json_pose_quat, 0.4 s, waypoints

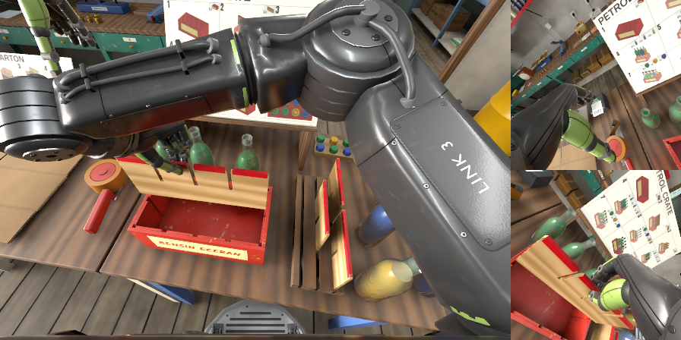R 366 152 276, -2 -30 -96, 100 -9 1, 1, tips 14 39 124, 24 55 125, 6 54 125, -10 43 56, -22 42 51. L 522 345 416, -1 0 -100, -100 -1 1, 96, tips 15 12 123, 21 -106 124, 4 -106 125, -13 -107 122, -28 -104 102. Base. Head 0 52. Camera 99 4 601, 62 0 -79, 0 -100 0
{"right": {"position": [0.366, 0.152, 0.276], "rotation": [0.104, 0.730, 0.667, -0.108], "gripper": 0.001, "thumb": [0.014, 0.039, 0.124], "index": [0.024, 0.055, 0.125], "middle": [0.006, 0.054, 0.125], "ring": [-0.010, 0.043, 0.056], "little": [-0.022, 0.042, 0.051]}, "left": {"position": [0.522, 0.345, 0.416], "rotation": [0.005, 0.710, -0.704, -0.003], "gripper": 0.096, "thumb": [0.015, 0.012, 0.123], "index": [0.021, -0.106, 0.124], "middle": [0.004, -0.106, 0.125], "ring": [-0.013, -0.107, 0.122], "little": [-0.028, -0.104, 0.102]}, "base": [0.000, 0.000, 0.000], "head": [0.001, 0.901]}

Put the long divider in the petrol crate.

{"right": {"position": [0.365, 0.152, 0.279], "rotation": [0.100, 0.761, 0.634, -0.098], "gripper": 0.000, "thumb": [0.020, 0.062, 0.114], "index": [0.022, 0.046, 0.121], "middle": [0.005, 0.041, 0.118], "ring": [-0.010, 0.043, 0.055], "little": [-0.021, 0.041, 0.051]}, "head": [-0.001, 0.899]}
